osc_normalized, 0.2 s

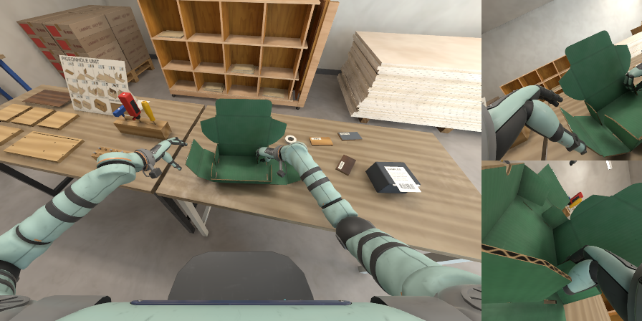R 557 -92 27, 26 12 -96, 54 81 25, 0, tips 14 38 101, 17 47 104, 5 47 103. L 461 213 170, 29 -44 -85, -93 9 -36, 78, tips 13 6 105, 18 -85 106, 4 -84 105. Base. Head 0 49. Camera 92 1 608, 62 0 -78, 0 -100 0

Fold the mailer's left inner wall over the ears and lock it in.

[0.000, 0.000, 0.000, 0.000, 0.000, 0.000, 1.00, 0.000, 0.000, 0.000, 0.000, 0.000, 0.000, 0.000, 0.000, 0.000, -0.007, 0.175, -0.127, -0.152, 0.028, 0.240, -0.92, 0.000, 0.000, 0.000, 0.000, 0.000, 0.000, 0.000, 0.000, 0.000, 0.000, 0.000, 0.000, 0.000, 0.000]
